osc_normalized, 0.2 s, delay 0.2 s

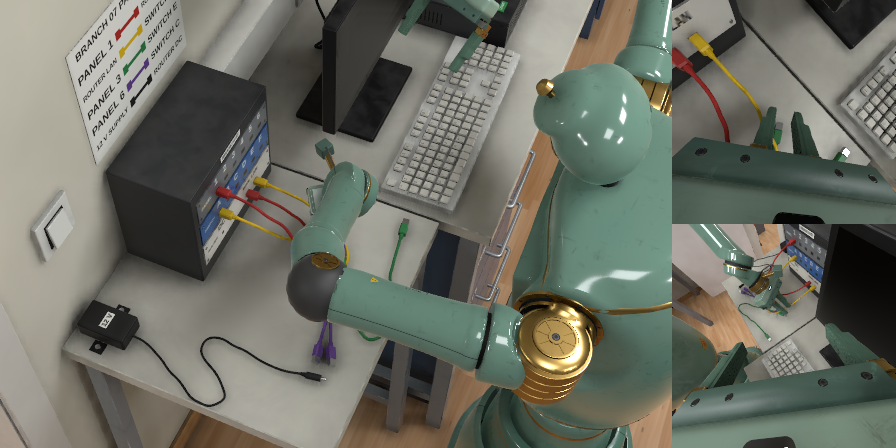R 418 -277 307, 30 67 -67, 91 -41 0, 110. L 508 -78 63, 32 -44 -84, -81 -58 0, 22. Base. Camera 72 947 1526, 23 -54 -81, -92 -40 1

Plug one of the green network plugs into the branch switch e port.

[0.000, 0.000, 0.000, 0.000, 0.000, 0.000, -1.00, -0.035, 0.046, -0.096, 0.000, 0.000, 0.000, 0.59, 0.000, 0.000, 0.000]
